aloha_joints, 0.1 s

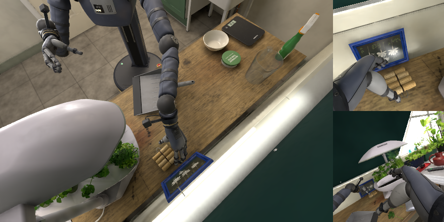R joints 31 22 -24 135 26 -60 77, 506 -21 1014, 34 88 -34, 90 -20 38, 96, tips 15 -12 123, 21 106 124, 4 106 125, -13 107 122, -28 104 102. L joints 69 28 -39 38 31 -52 57, 813 409 812, 36 -26 -90, -69 -72 -7, 96, tips 15 9 124, 21 -103 125, 4 -103 125, -13 -103 122, -27 -101 104. Torso joints 539. Camera 885 447 1470, -37 -10 -93, -10 99 -6
[1.202, 0.491, -0.684, 0.660, 0.548, -0.899, 0.992, 1.00, 0.015, 0.009, 0.124, 0.021, -0.103, 0.125, 0.004, -0.103, 0.125, -0.013, -0.103, 0.122, -0.027, -0.101, 0.104, 0.544, 0.384, -0.410, 2.348, 0.458, -1.047, 1.350, 1.00, 0.015, -0.012, 0.123, 0.021, 0.106, 0.124, 0.004, 0.106, 0.125, -0.013, 0.107, 0.122, -0.028, 0.104, 0.102, 0.539]

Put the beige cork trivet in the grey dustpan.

[1.202, 0.459, -0.684, 0.589, 0.541, -0.845, 0.980, 1.00, 0.015, 0.010, 0.124, 0.021, -0.103, 0.125, 0.004, -0.103, 0.125, -0.013, -0.104, 0.122, -0.028, -0.103, 0.104, 0.544, 0.384, -0.410, 2.348, 0.458, -1.047, 1.350, 1.00, 0.015, -0.012, 0.123, 0.021, 0.106, 0.124, 0.004, 0.106, 0.125, -0.013, 0.107, 0.122, -0.028, 0.104, 0.102, 0.539]
